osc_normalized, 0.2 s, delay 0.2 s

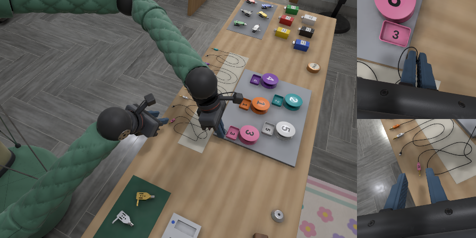R 732 318 77, 21 76 -61, 97 -26 0, 31. L 927 370 52, 43 3 -90, 8 -100 0, 5. Camera 990 -132 739, -24 56 -79, 90 43 3

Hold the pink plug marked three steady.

[0.041, 0.142, -0.126, 0.000, 0.003, -0.035, 0.72, -0.002, 0.002, 0.000, -0.001, 0.001, -0.007, 1.00]
